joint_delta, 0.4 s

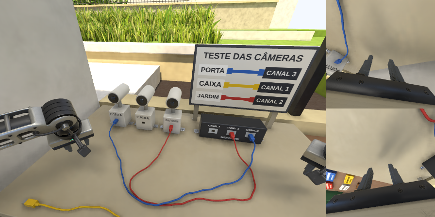R joints 43 78 -44 119 -121 93 -94, 406 -412 76, 25 -29 -92, 77 64 0, 44. L joints 71 63 -74 113 -127 90 -93, 479 337 75, 38 29 -88, -63 78 -1, 44. Torso joints 384. Base. Camera 130 7 442, 86 6 -50, 8 -100 0

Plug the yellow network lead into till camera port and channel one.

R436644489565551445679500 L470553506590506589693500 B500500500
